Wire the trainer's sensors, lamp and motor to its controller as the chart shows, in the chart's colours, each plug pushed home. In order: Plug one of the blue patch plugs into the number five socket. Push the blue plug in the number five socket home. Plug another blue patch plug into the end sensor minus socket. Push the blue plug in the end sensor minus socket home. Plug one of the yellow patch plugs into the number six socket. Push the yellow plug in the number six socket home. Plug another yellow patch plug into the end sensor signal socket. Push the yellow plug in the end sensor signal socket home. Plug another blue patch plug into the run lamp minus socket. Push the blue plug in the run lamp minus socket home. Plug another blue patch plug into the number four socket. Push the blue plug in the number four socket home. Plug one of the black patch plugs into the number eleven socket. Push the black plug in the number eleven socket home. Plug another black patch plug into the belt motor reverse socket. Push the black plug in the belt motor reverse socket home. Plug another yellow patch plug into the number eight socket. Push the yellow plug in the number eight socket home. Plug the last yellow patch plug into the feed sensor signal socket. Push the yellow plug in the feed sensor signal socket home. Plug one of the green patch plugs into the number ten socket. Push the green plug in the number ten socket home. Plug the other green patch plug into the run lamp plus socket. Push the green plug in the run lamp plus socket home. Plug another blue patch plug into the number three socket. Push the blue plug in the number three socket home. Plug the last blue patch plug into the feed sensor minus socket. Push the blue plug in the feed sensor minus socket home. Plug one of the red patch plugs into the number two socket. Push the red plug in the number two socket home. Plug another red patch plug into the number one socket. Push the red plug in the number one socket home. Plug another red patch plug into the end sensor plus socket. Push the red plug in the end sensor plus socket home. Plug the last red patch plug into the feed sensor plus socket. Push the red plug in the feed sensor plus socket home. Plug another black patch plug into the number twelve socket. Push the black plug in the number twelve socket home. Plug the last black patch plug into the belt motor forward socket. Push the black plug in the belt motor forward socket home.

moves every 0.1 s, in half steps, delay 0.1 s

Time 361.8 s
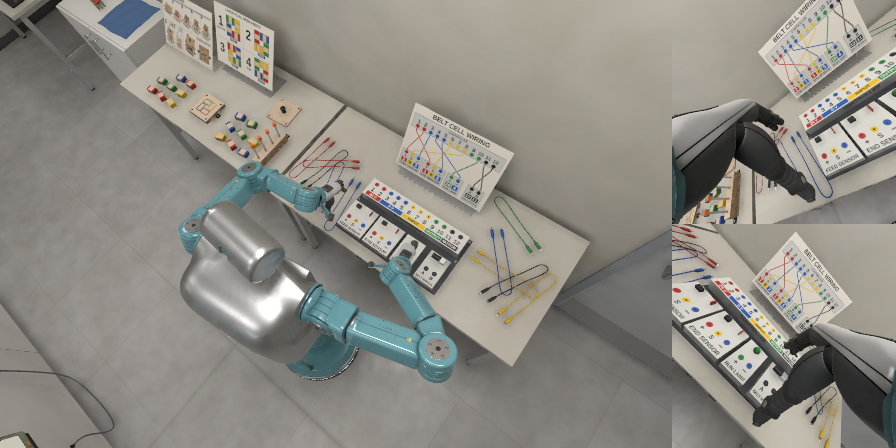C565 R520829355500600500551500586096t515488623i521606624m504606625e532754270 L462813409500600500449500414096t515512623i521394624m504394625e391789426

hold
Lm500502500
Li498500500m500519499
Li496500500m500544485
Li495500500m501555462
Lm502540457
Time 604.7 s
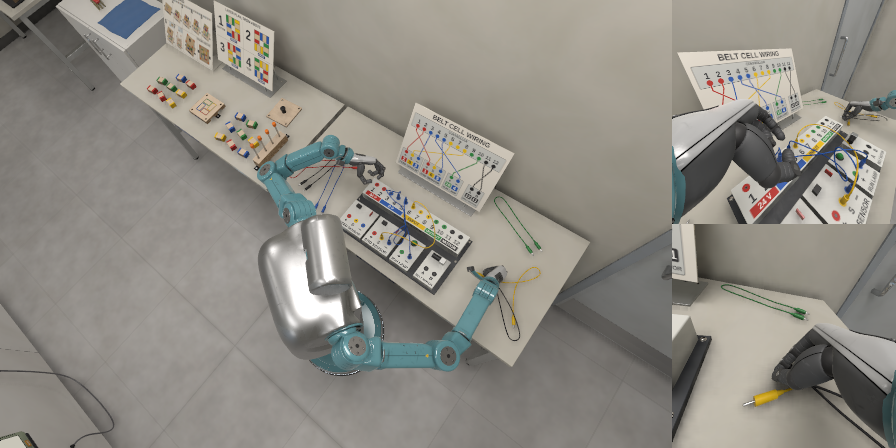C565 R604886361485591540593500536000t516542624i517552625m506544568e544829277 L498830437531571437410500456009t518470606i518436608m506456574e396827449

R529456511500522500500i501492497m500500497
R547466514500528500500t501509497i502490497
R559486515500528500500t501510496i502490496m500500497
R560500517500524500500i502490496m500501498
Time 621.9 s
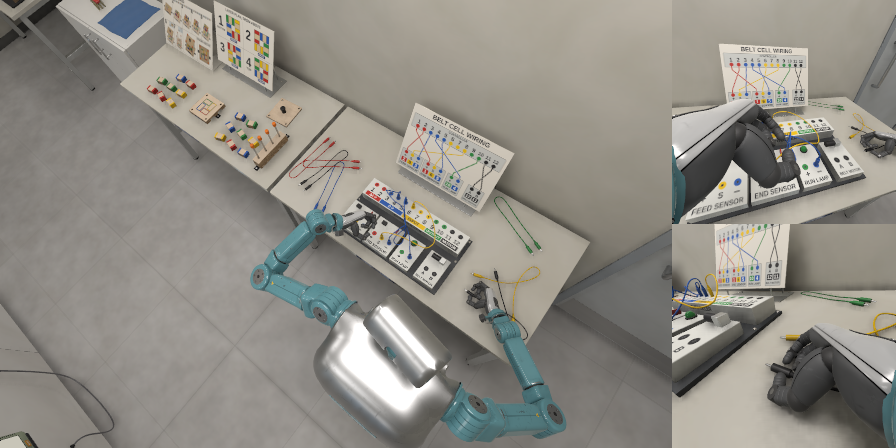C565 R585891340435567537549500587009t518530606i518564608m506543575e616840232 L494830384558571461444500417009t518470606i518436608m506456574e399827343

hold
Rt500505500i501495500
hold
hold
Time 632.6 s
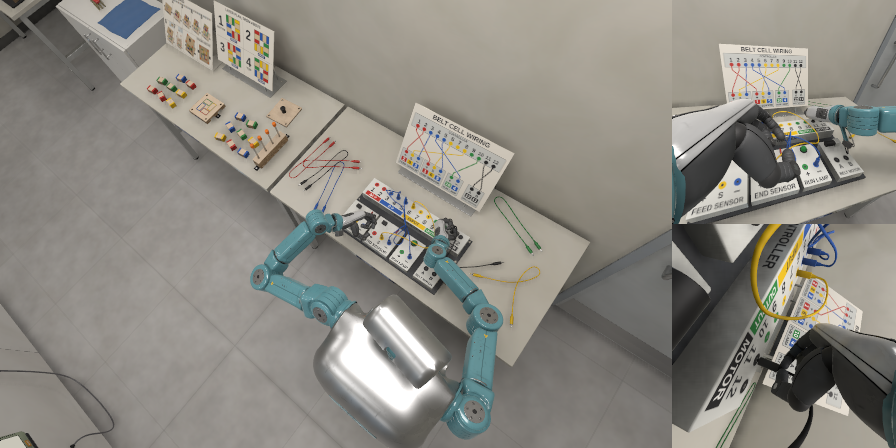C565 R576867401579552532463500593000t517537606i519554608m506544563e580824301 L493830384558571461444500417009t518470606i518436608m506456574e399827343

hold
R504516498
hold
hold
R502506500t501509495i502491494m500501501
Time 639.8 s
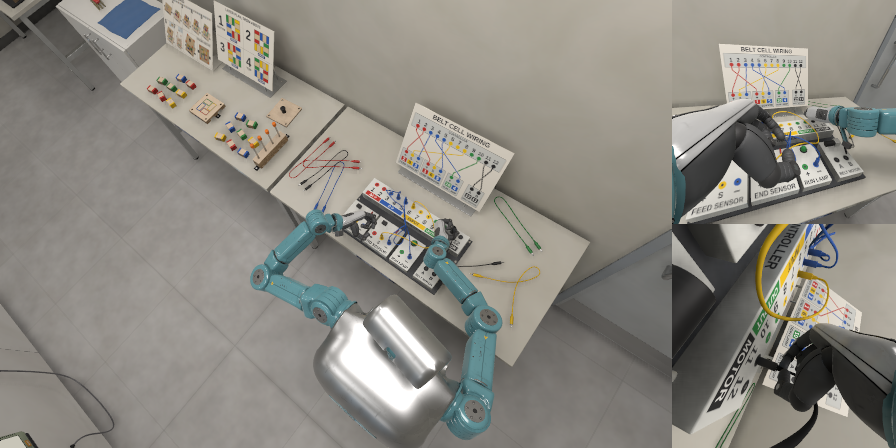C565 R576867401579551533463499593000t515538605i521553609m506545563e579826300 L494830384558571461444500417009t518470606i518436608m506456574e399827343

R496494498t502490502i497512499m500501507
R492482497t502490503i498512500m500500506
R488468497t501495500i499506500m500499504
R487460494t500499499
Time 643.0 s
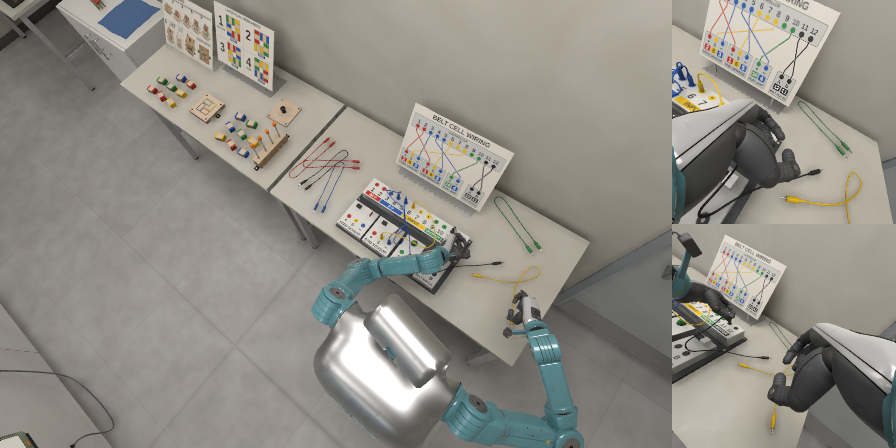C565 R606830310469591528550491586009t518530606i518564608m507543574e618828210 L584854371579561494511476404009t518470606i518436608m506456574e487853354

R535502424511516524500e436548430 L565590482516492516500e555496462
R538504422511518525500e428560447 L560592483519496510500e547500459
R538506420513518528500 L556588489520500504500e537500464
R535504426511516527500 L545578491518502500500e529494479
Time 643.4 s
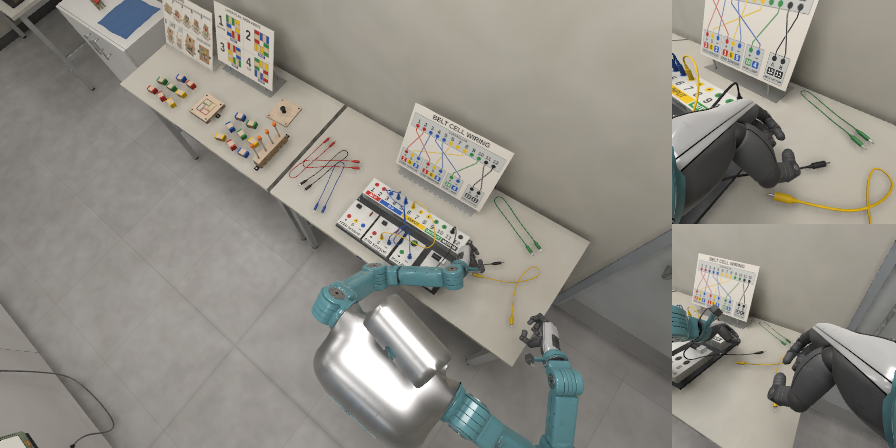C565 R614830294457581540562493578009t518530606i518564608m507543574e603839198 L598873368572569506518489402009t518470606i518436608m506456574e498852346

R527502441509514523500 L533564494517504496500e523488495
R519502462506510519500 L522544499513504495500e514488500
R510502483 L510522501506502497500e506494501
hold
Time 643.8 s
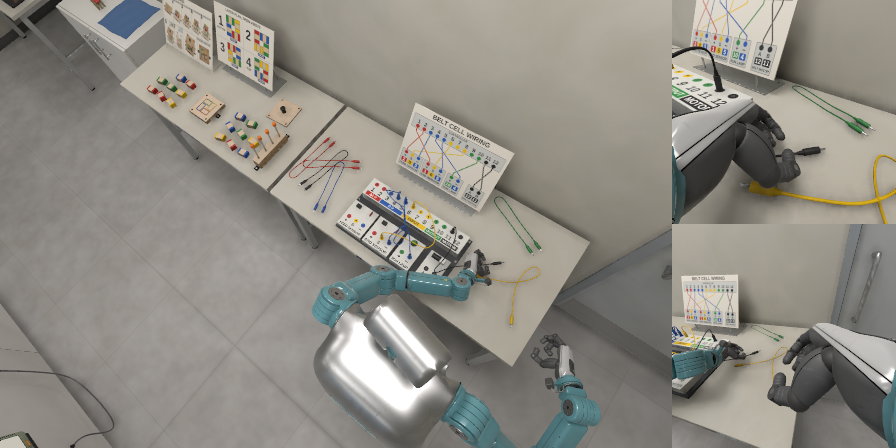C565 R618830283449571549569499572009t518530606i518564608m507543574e596844195 L604884367573567512516500401009t518470606i518436608m506456574e501850345

R500500500
hold
hold
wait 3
L500502500
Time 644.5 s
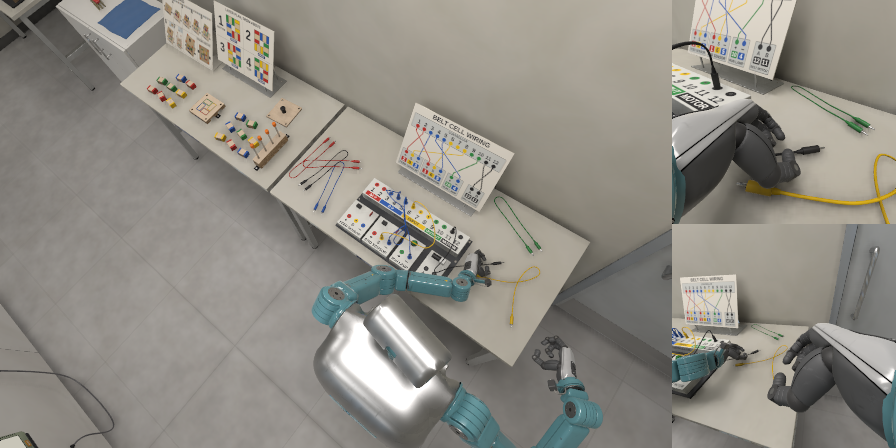C565 R618830283449571549569499572009t518530606i518564608m507543574e596844195 L604885367574567512516500401009t518470606i518436608m506456574e501850345

hold
L500502500
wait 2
L524504505500506500500e519480508
L547508508500510500500e541460511
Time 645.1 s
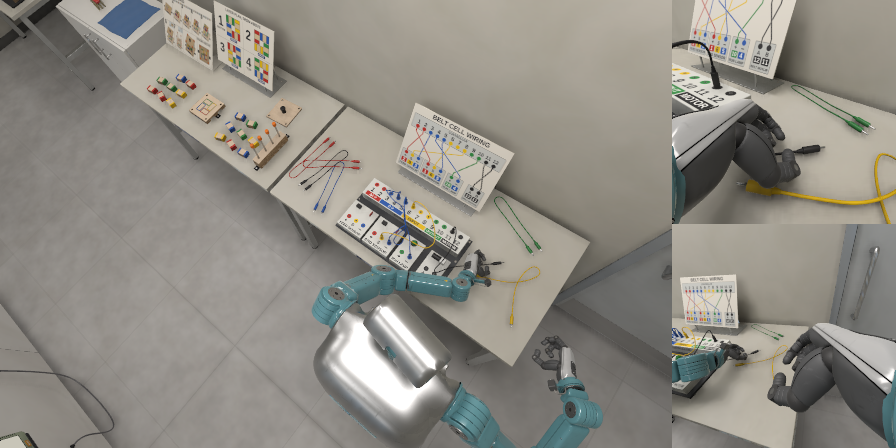C565 R618830283449571549569499572009t518530606i518564608m507543574e596844196 L604885367573567512516500401009t518470606i518436608m506456574e501850345

L555512509500512500500e550454502
L547518508500510500500e546460489
L532520506e536472484
L518522502e524486483
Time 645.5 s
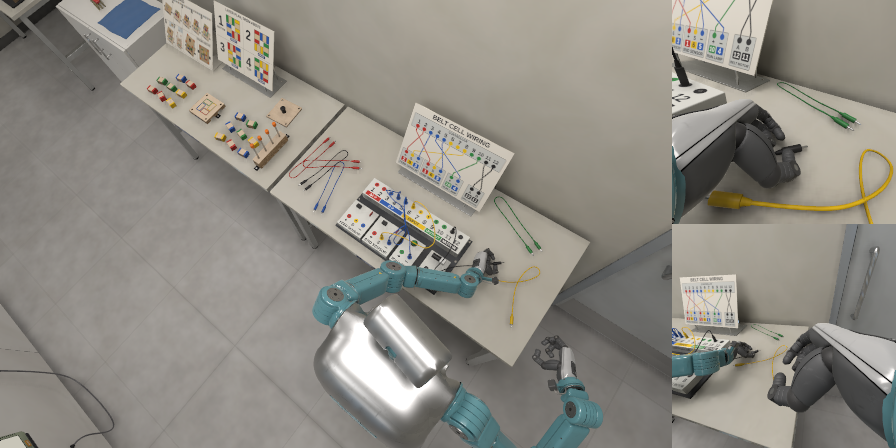C565 R619830283449571549569499572009t518530606i518564608m507543574e596844196 L614888369574567506509500400009t518470606i518436608m506456574e510842345

L508518501e514496488
L502512500e505498493
hold
hold
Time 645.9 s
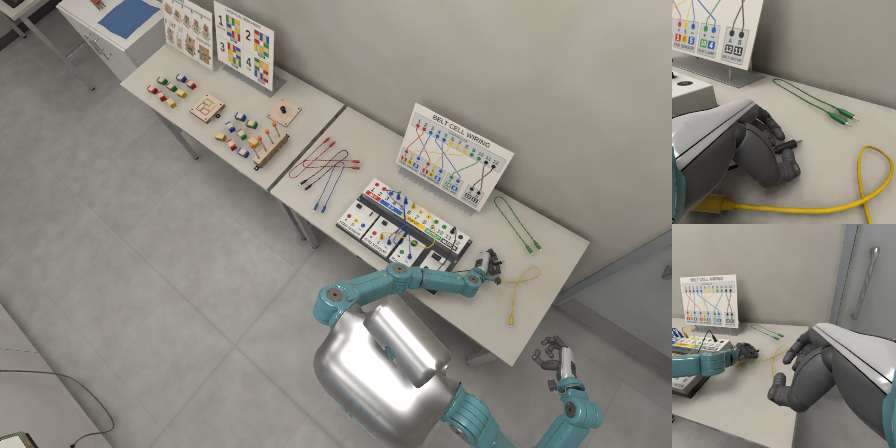C565 R618830283449571549569499572009t518530606i518564608m507543574e596844196 L617891369574567506508500400009t518470606i518436608m506456574e514840343

hold
Lt500495500i501505500
hold
Li500505500
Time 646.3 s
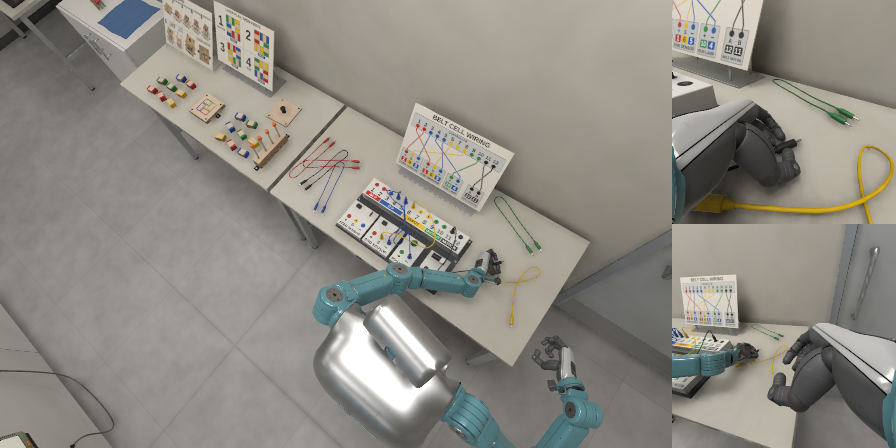C565 R618830283449571549569499572009t518530606i518564608m507543574e596844196 L617891369574567506508501400005t518467607i519439608m506456574e514840343

Lt499503500i500505500
Lt499501499i500502499
Lt500498498i501503498m500500497
Lt500495497i500503497
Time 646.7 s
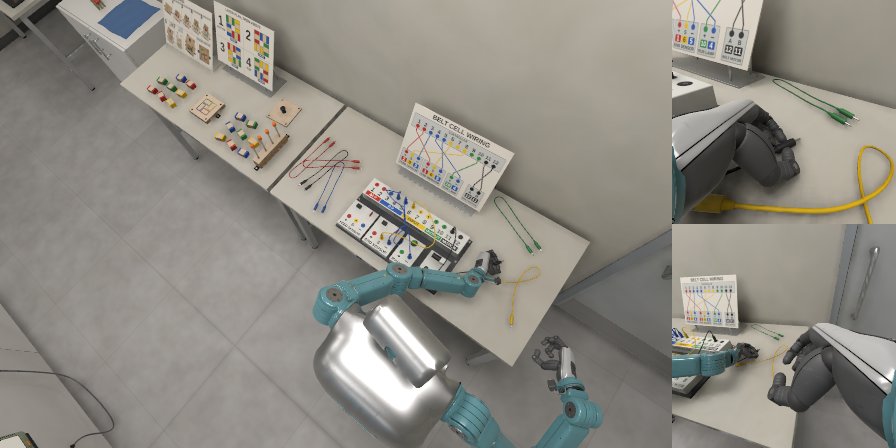C565 R618830283449571549569499572009t518530606i518564608m507543574e596844196 L617891369574567506508501400004t518468606i519442607m506456574e514840343

Li500503498m500500497
Lt500494498i501505498m500500497
Lm500500497
Lm500500497
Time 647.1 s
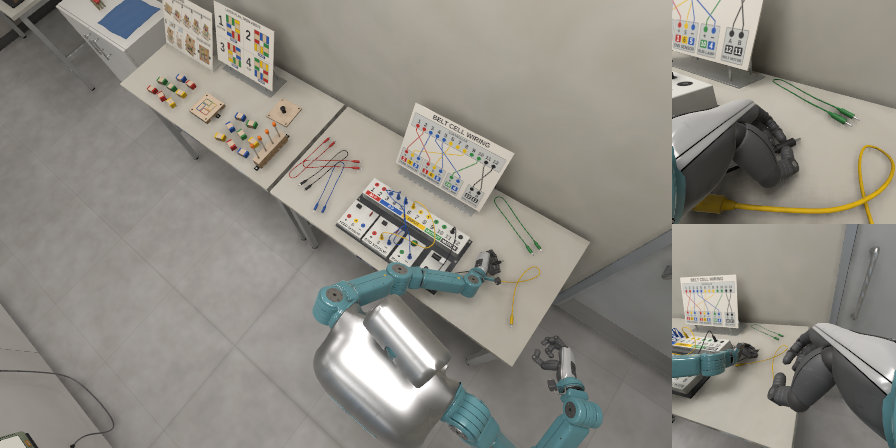C565 R618830283449571549569499572009t518530606i518564608m507543574e596844196 L617891369574567506508501400003t518467606i519442607m506455571e514840343

Lt500495498m500500497
Lm500500497
L498502500t500494497i501506497m500500497
L498482500502502502500t500491496i501508496m500500497
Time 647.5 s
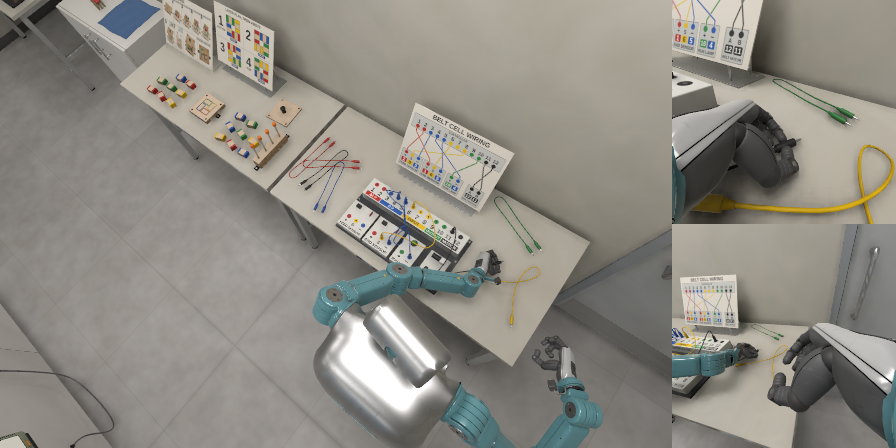C565 R618830283449571549569499572009t518530606i518564608m507543574e596844196 L617891369574567506508500400003t518466606i519442607m506454568e514840343

L494458499503504506500m500500497e490484537
L482444496512514516500t501492497e481476556
L469446492523522527500t501494498i501507497m500500498e475474561
L459454485528528534500t502493497i502508496m500501498e472480553
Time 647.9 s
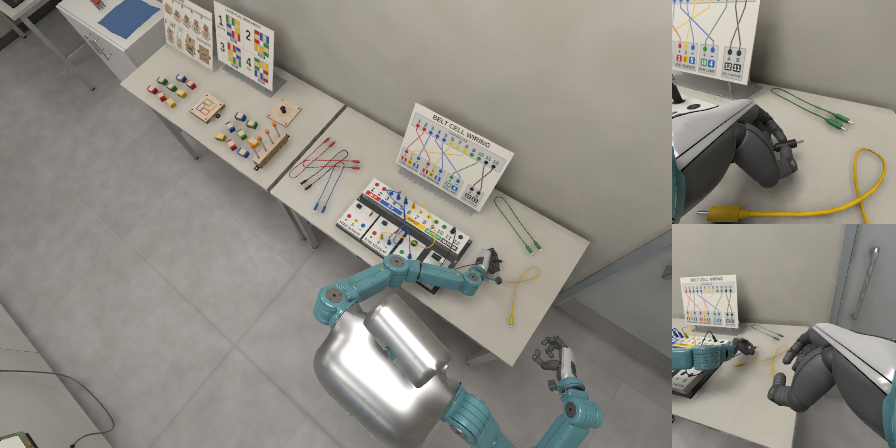C565 R618830283449571549569499572009t518530606i518564608m507543574e596844196 L613881368567574506498510400002t517465606i518443608m506454564e510836353

L456460483530530538500t502492496i502509495e474482545
L454468482532530538500t502491496e479478540
L454474482534530538500t501490496i501510495e486472537
L454480482533530540500e490468533
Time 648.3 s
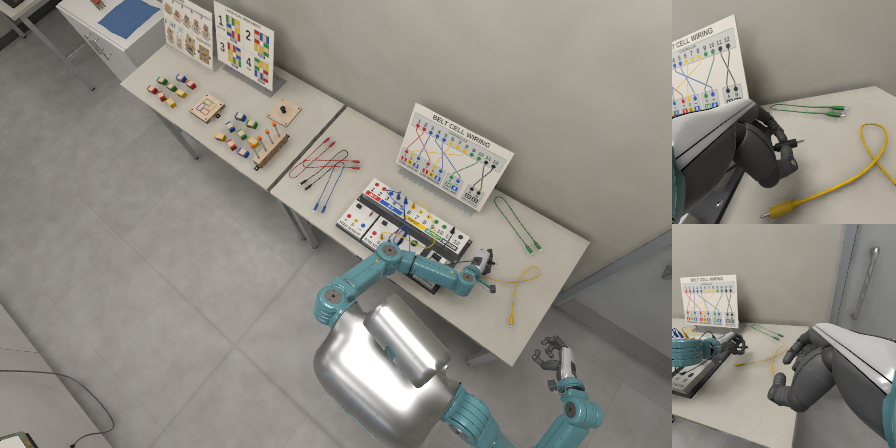C565 R618830283449571549569499572009t518530606i518564608m507543574e596844196 L604875365550586511476526406001t518465606i519443608m506455563e506833360

L454484482533530540500e492466529
L454486484533530540500
L451486486533530540500
L447486488531530540500
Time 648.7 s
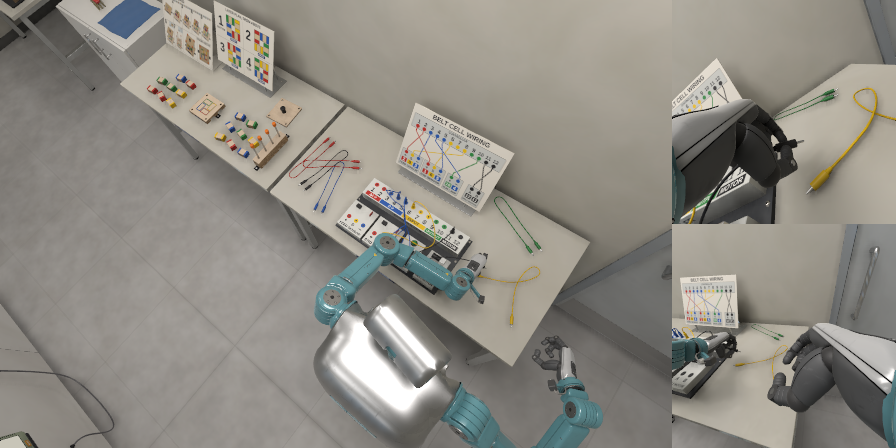C565 R618830283449571549569499572009t518530606i518564608m507543574e596844196 L593872362527593525448536422001t518465606i518443609m506455563e504826366

L445486489532530538500e491460525
L443484491532530538500e491456525
L438484495534530538500e491456523
L434484494533530540500
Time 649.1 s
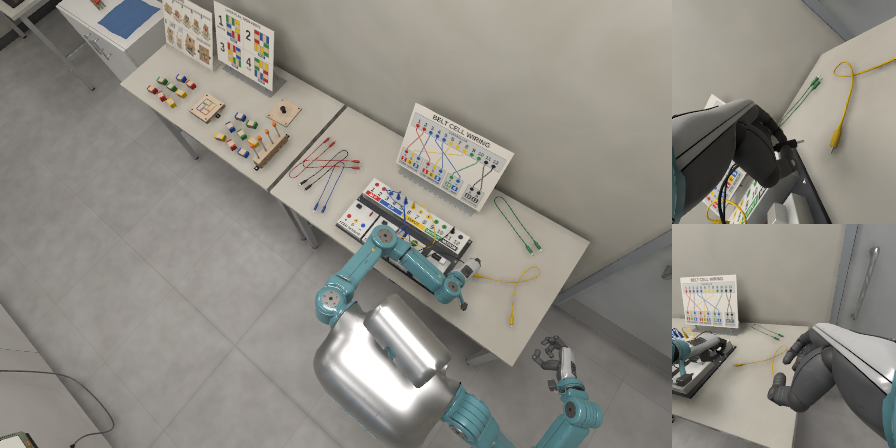C565 R618830283449571549569499572009t518530606i518564608m507543574e596844196 L581869360509590542423533445001t518465606i518443609m506455563e502818371

L428486495531530540500
L422490497531530540500
L420496498532528538500
L426508499528526536500e489472511
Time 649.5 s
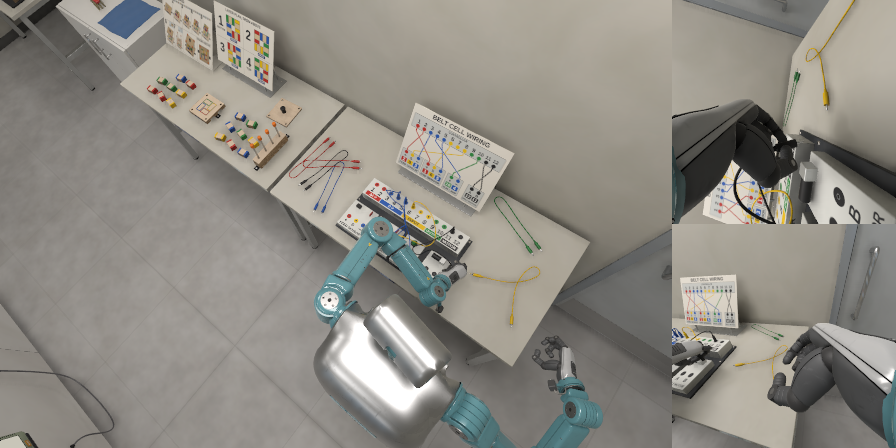C565 R618830283449571549569499572009t518530606i518564608m507543574e596844196 L565866360497578562406519471001t518465606i518443609m506455563e498810376

L438520497524522531500e495480507
L456530497519518524500e502496498
L474530497514512518500t502492496i502509494e507506495
L488520499507506511500t501496498i501506496
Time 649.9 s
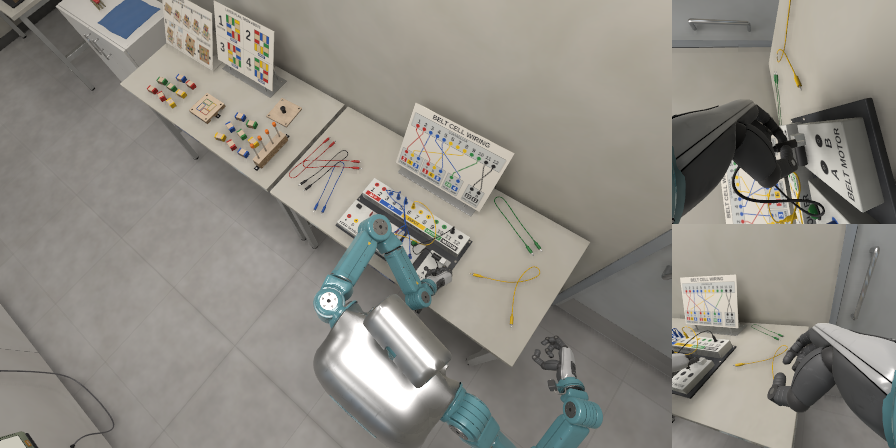C565 R618830283449571549569499572009t518530606i518564608m507543574e596844196 L552871360492565576401501489001t518465606i518443609m506455563e497807377

Lt501497499i501505497
hold
hold
L498504496498500498500
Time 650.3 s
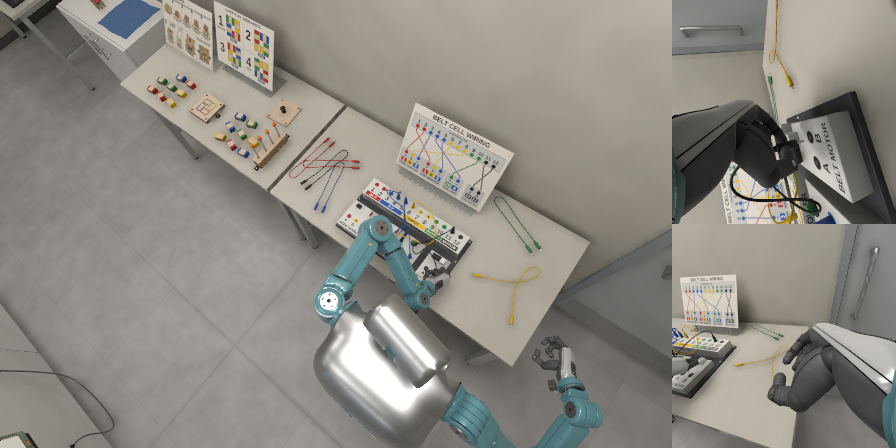C565 R618830283449571549569499572009t518530606i518564608m507543574e596844196 L552872360492564576401499490001t518465606i518443608m506455563e497807377

L497510494494498497500
L497512496
L500512498
L500512500
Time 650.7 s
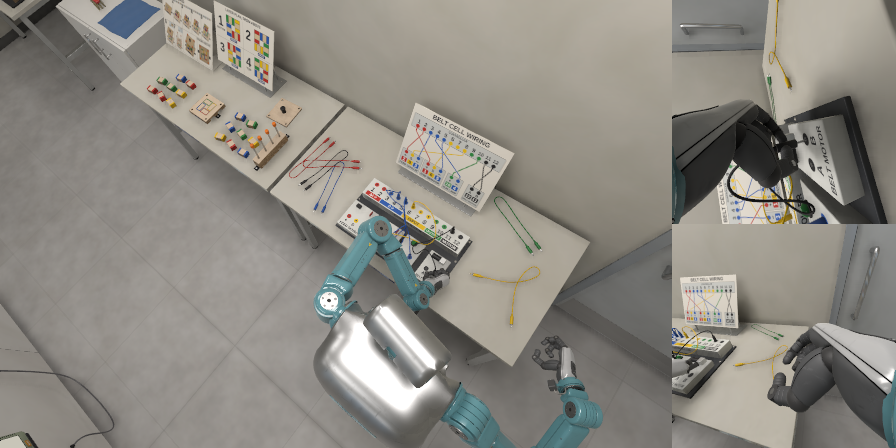C565 R618830283449571549569499572009t518530606i518564608m507543574e596844196 L551873359492566575401500489001t518465606i518443608m506455563e497809377

L500510500
hold
Lt501495498i501506497
Lt501494498i501507496
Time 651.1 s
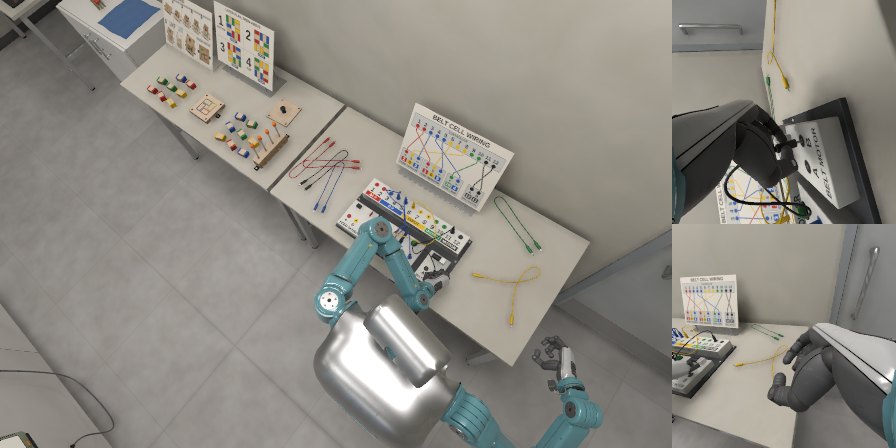C565 R618830283449571549569499572009t518530606i518564608m507543574e596844195 L552875359492566575401501489001t518465606i518443608m506455563e497810377

Lt501493497
Lt501492497i502508495
Lt501491496i502509494
Li502510494
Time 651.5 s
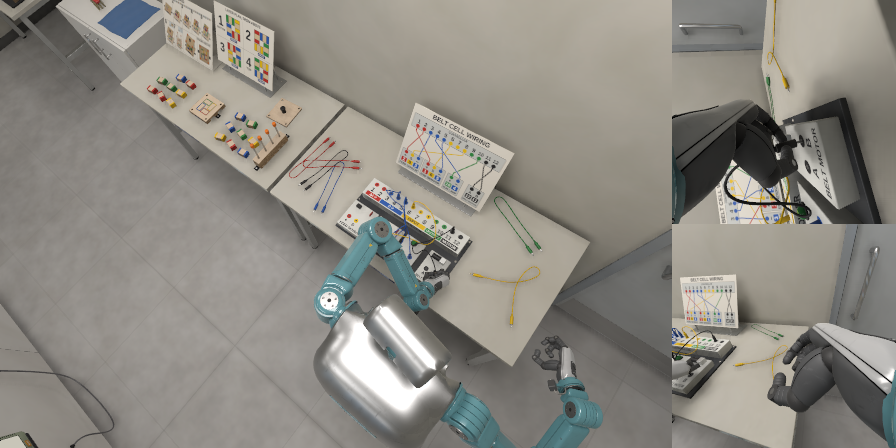C565 R618830283449571549569499572009t518530606i518564608m507543574e596844196 L552875359492566575401501489001t518465606i519443608m506455563e497810377

L498504500
L498506500
L498508500
L498510502
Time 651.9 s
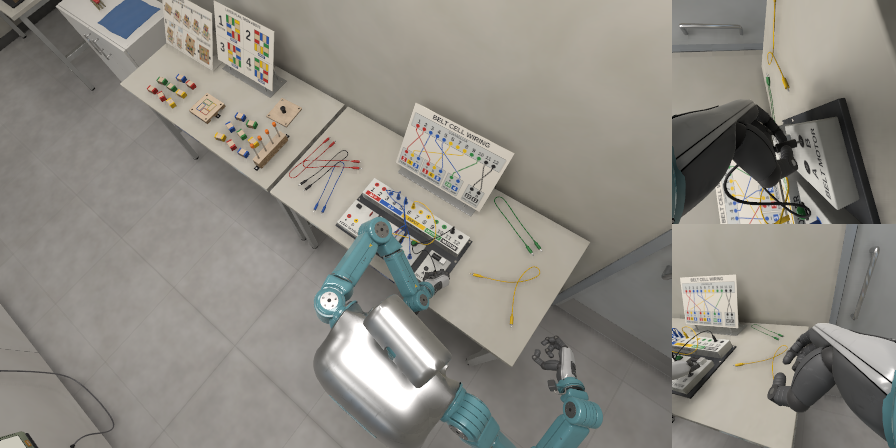C565 R618830283449571549569499572009t518530606i518564608m507543574e596844196 L552875359492566575401501489001t518465606i518443608m506455563e497810376

L498510502
L498508502
L498508500
hold
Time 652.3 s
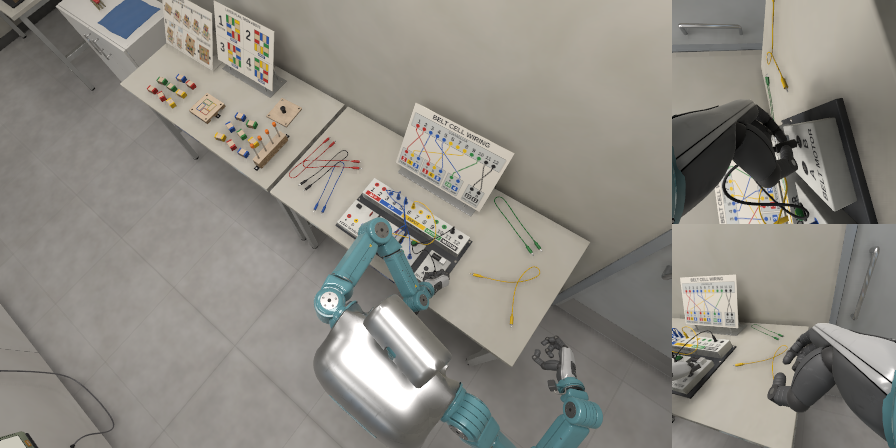C565 R618830283449571549569499572009t518530606i518564608m507543574e596844196 L552876359492566575401501489001t518465606i518443608m506455563e497811376

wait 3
Lt502493497i502509495
Lt501497499i501503498
Lt500501500i500499500
hold
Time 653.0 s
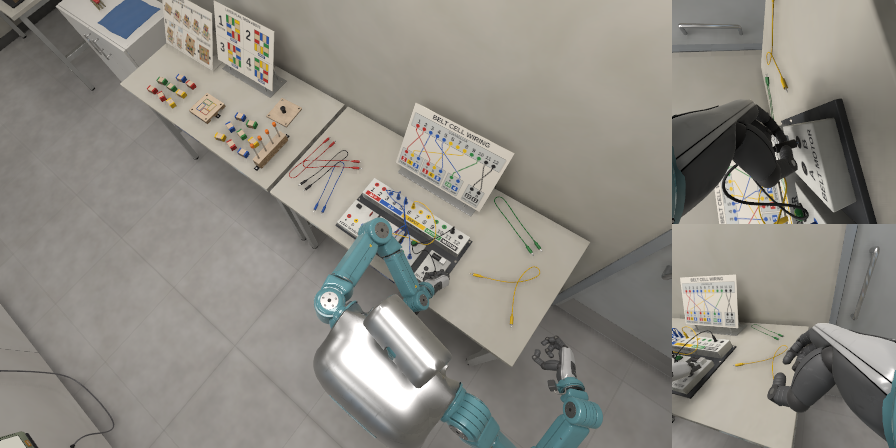C565 R618830283449571549569499572009t518530606i518564608m507543574e596844196 L552876359492566575401501489001t517465606i519443608m506455563e497811376

Lt500503500i500498500
Lt500503501
Lt500504501i499497500
Lt500501500
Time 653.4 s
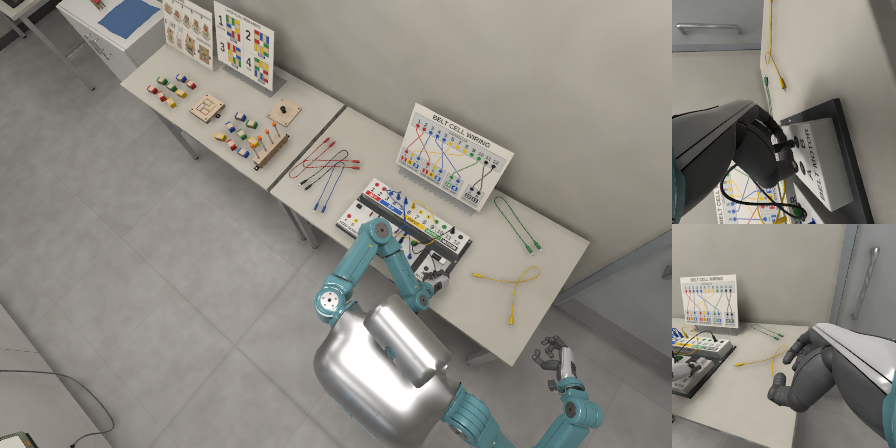C565 R618830283449571549569499572009t518530606i518564608m507543574e596844196 L551877359492566574401500489005t517468607i519440608m506455563e497811376

hold
Li500498500m500501505
L500498500m500502507
L502484500508500501500m500502508
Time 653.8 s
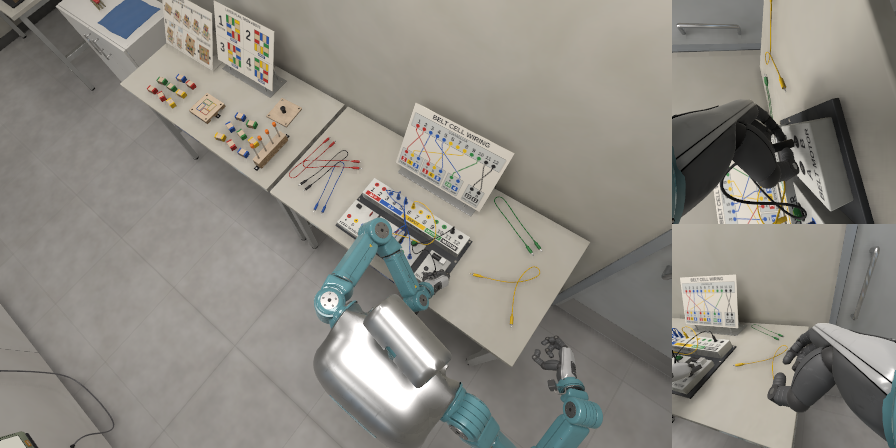C565 R618830283449571549569499572009t518530606i518564608m507543574e596844196 L551877359492566575401500489007t517468606i518437608m506456566e497811376

L504468502518500500500i500500499m500500506
L504468500522500501500e515506490
L502480500522502503500e513514490
L500492500514500504500m500500502
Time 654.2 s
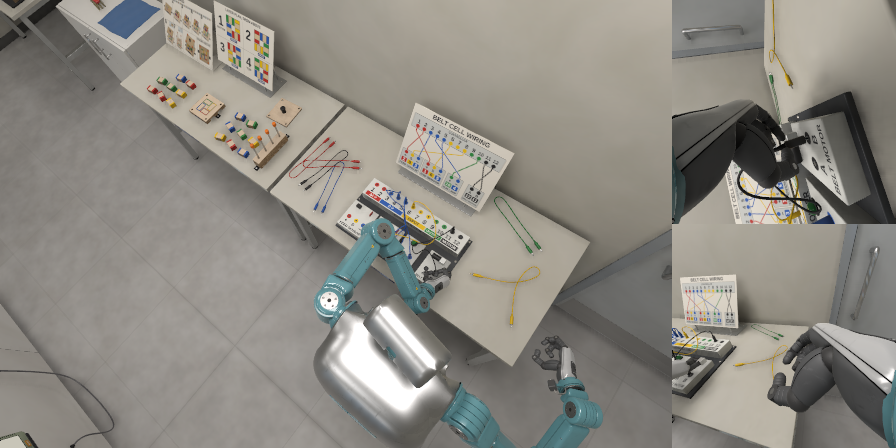C565 R619830283449571549569499572009t518530606i518564608m507543574e596844196 L552871359492557582401501489007t517468606i518437608m506457573e500812375

L500498502506500501500
hold
L500500500
hold
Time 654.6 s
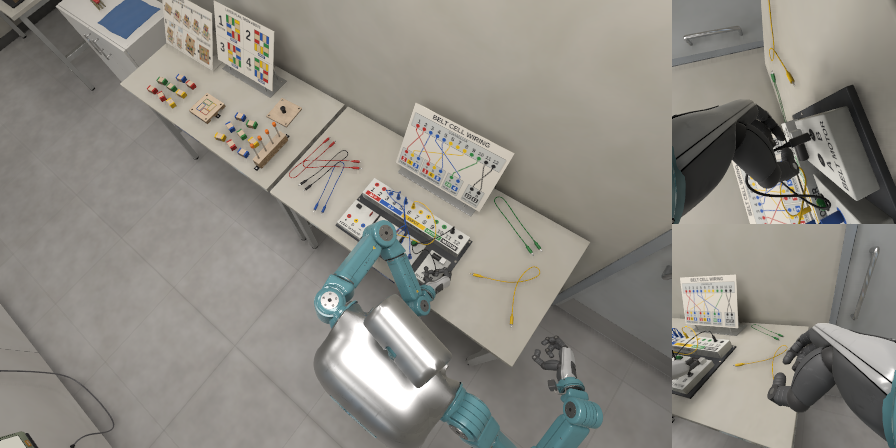C565 R619830283449571549569499572009t518530606i518564608m507543574e596844196 L552870360491553584401501490007t517468606i518437607m506457574e500812374

Lt500495500i500505500
L500500500500500502500
hold
Li500505500
hold
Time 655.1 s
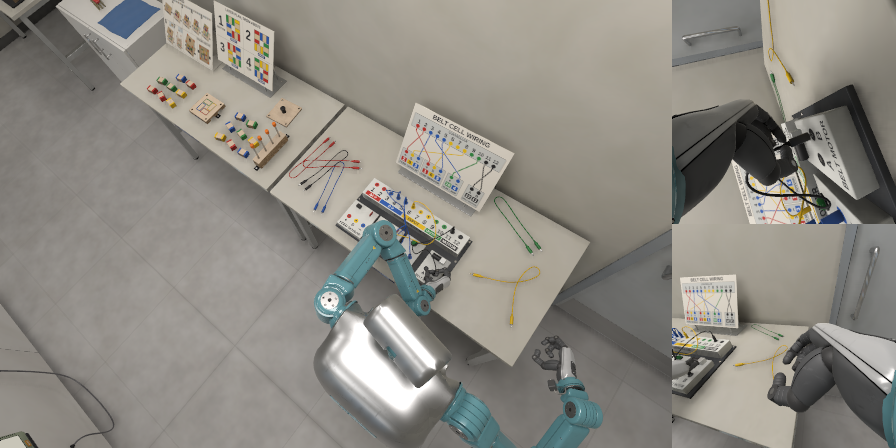C565 R618830283449571549569499572009t518530606i518564608m507543574e596844196 L552870360491553584401500490000t517464606i518441608m506457574e500812374

Lt500499500i500505500
Lt501498500i501505500
Lt500501499i500501499
L500502500t501496497i501506496m500500498
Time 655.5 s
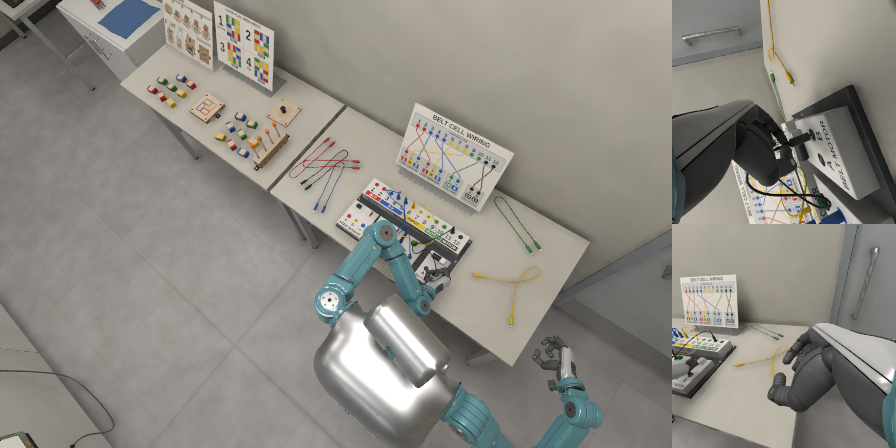C565 R618830283449571549569499572009t518530606i518564608m507543574e596844196 L552870360491553584401500490000t517463607i519445609m506457574e500812374

L500504500t501490495i502510494m500500497
L498506500t501489494i502511494m500500497
L498510500m500500497e494512499
Lt502490495m500500497e492516501
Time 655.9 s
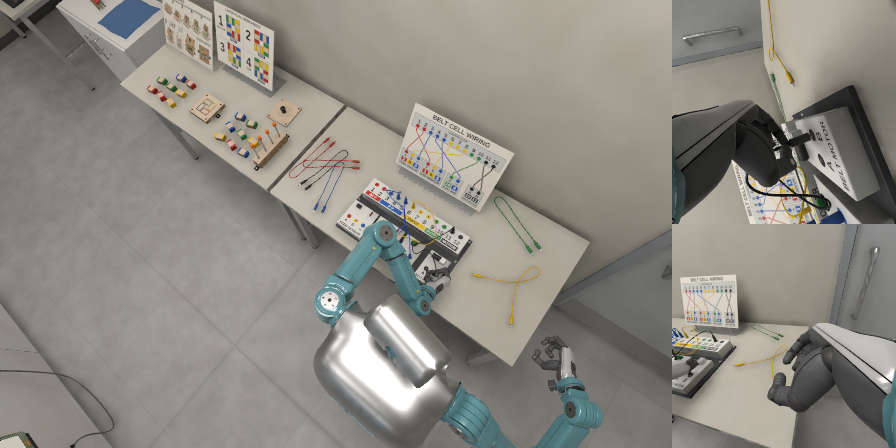C565 R618830283449571549569499572009t518530606i518564608m507543574e596844196 L552870360491553584401500489000t517463606i520446608m506457571e500813374

L496510500m500500497
Lm500500497
hold
Lm500500497
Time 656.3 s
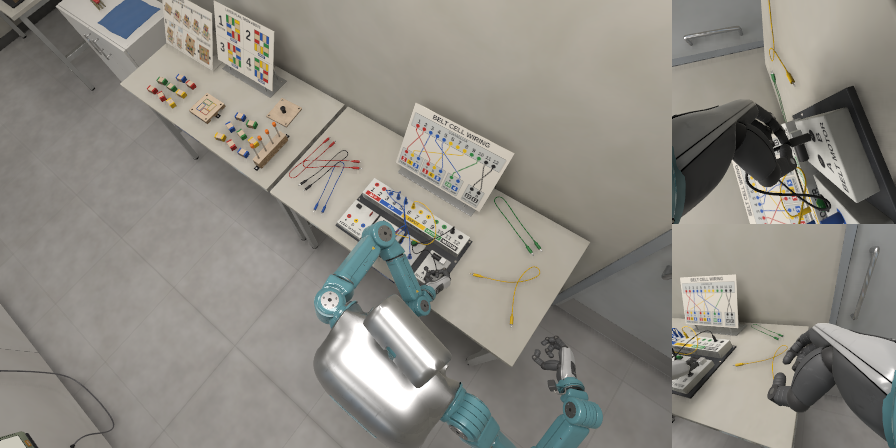C565 R618830283449571549569499572009t518530606i518564608m507543574e596844196 L552871360491553584401501489000t518463606i520446608m506457568e499814374

L496510502
L494512501m500500497
L492514503
L492516503
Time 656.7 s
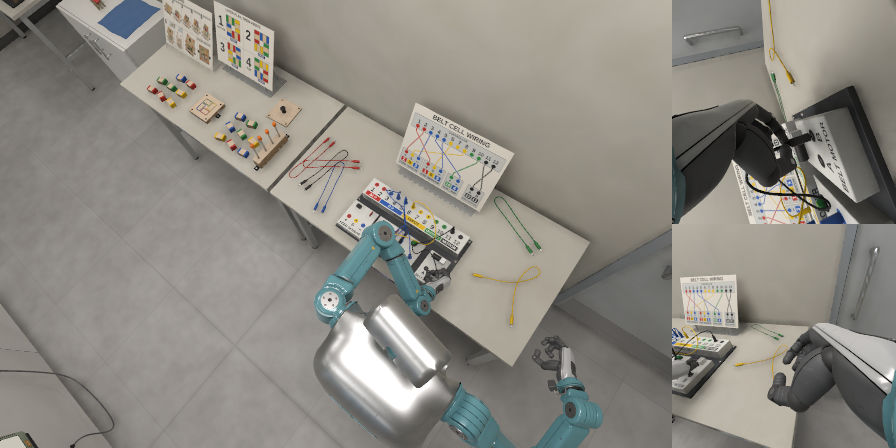C565 R618830283449571549569499572009t518530606i518564608m507543574e596844196 L552871360491553584401501489000t518463606i520446608m506457564e499814374

L492518501m500498499
hold
hold
hold
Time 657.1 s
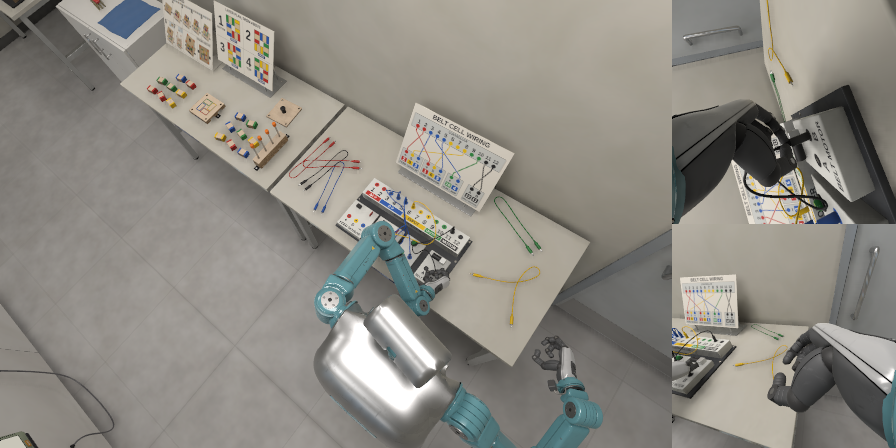C565 R619830283449571549569499572009t518530606i518564608m507543574e596844196 L552872360492553584401501489000t518463606i520446608m506455563e499814374

L498506500500500502500t501491496i501510494m500500501
L500500500t500497498i500503497m500501504e494512499
L500496498500500500500t500505500i499493499m500501508e490516501
L500490498t500509502i499489500e490512501
L501480492t500510502i498489500m500500506
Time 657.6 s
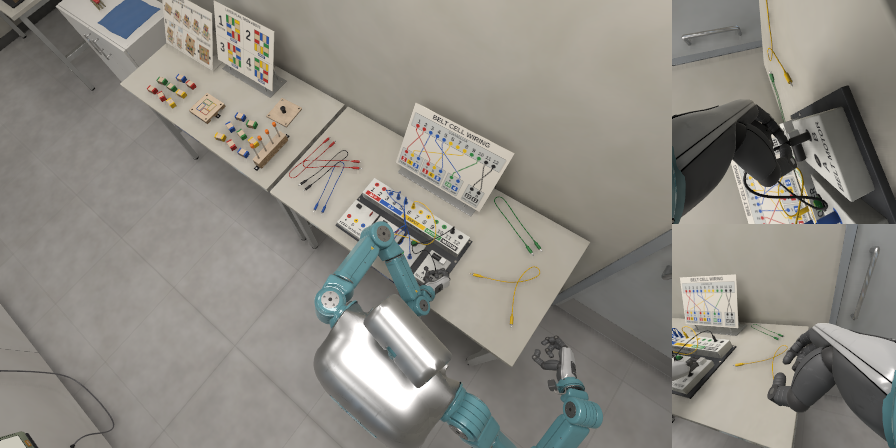C565 R618830283449571549569499572009t518530606i518564608m507543574e596844196 L552871360491553584401501489000t518464605i519443607m506456569e497817374

L499470488t500505500i499494500m500501505
L502460484
L502458484
L501472488i500501500
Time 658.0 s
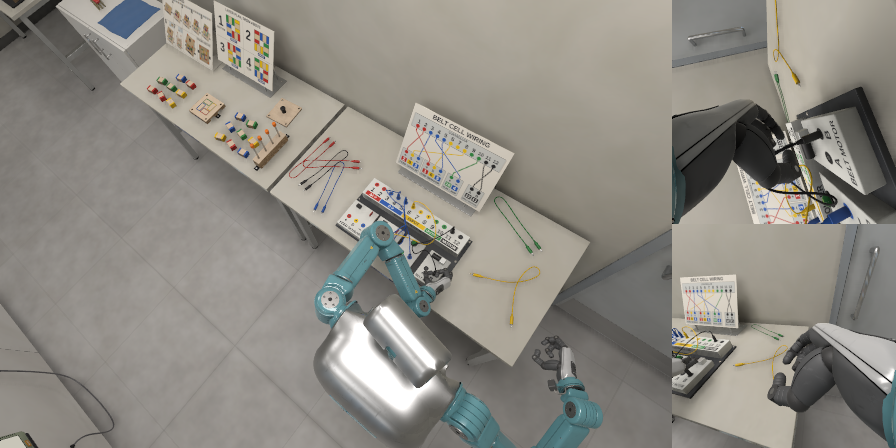C565 R618830283449571549569499572009t518530606i518564608m507543574e596844196 L552864357492553584401501489011t518471606i518434607m506457574e499814374

hold
hold
hold
L512484485t500499500i500501500
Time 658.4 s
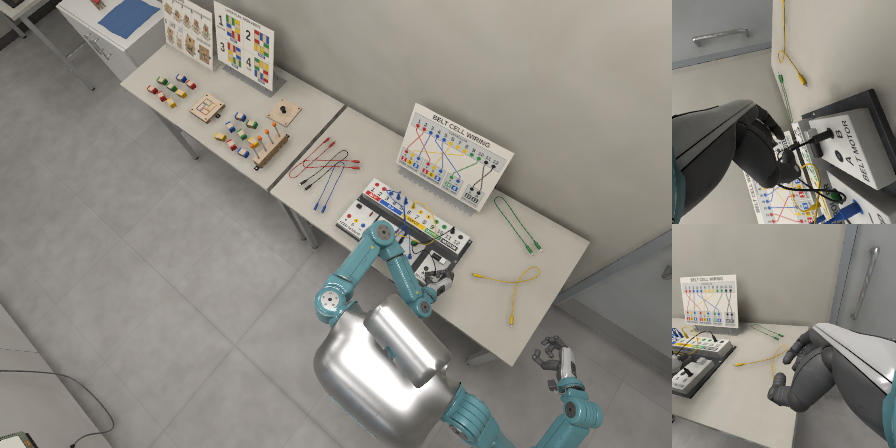C565 R618830283449571549569499572009t518530606i518564608m507543574e596844196 L552862356491553584401501489010t518471606i518435607m506457575e499814374

L521466474498500500500t500496499i500504499m500500498
L512450481484496498500t500499500i500501500m500499500e508478501
L492444499468492498500
L470442517456488495500
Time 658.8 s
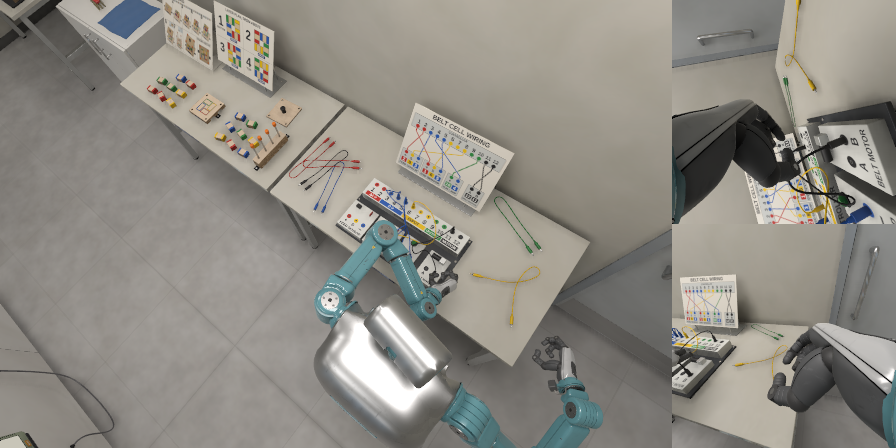C565 R619830283449571549569499572009t518530606i518564608m507543574e596844196 L554853353490562577401500487008t518470606i518436607m506456574e500810375

L458444527449486492500
L452450531445486489500
L452456531445486489500
L452464531447486488500
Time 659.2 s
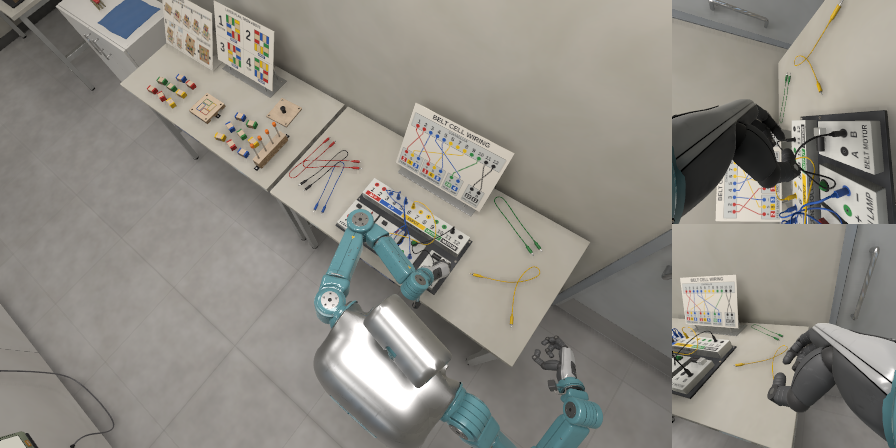C565 R619830283449571549569499572009t518530606i518564608m507543574e596844196 L544843357489588547403500477009t518470606i518436607m506456574e478809384

L454468533447486486500
L454472535445486485500e368492508
L451476536446484483500
L449480536448484482500
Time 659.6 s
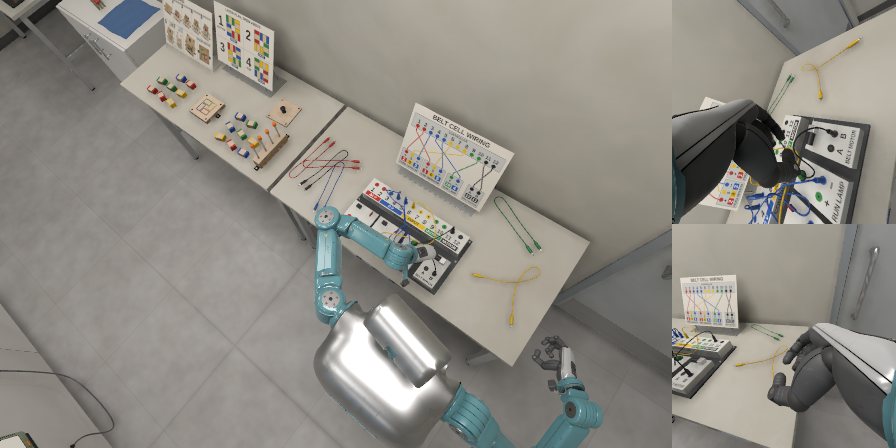C565 R619830283449571549569499572009t518530606i518564608m507543574e596844196 L536838362496599514405500468009t518470606i518436607m506456574e458808386

L447484538448482480500
L445486542450480480500
L440488543452478478500
L434490545454474476500
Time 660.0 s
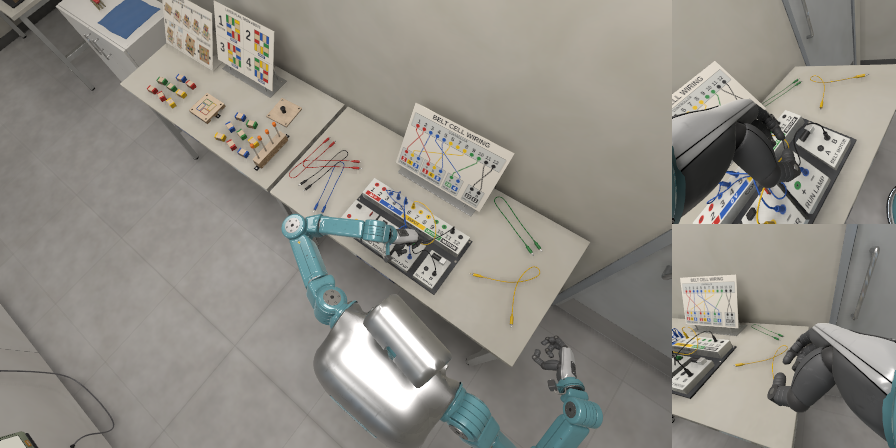C565 R618830283449571549569499572009t518530606i518564608m507543574e596844196 L523834369514595474412500453009t518470606i518436607m506456574e423805377

L426492546456470477500
L418492547461466475500
L412492548465462476500
L412492544472462479500e432432409
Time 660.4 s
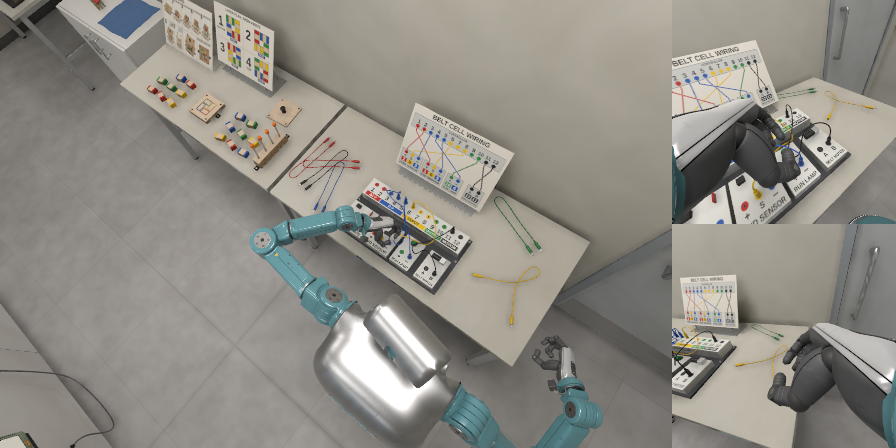C565 R618830283449571549569499572009t518530606i518564608m507543574e596844196 L509832377536582456423499436009t518470606i518436607m506456574e406795364

L419492539482462484500e449452417
L438492527491468487500e466468433
L460494515497476492500
L481498506498488496500
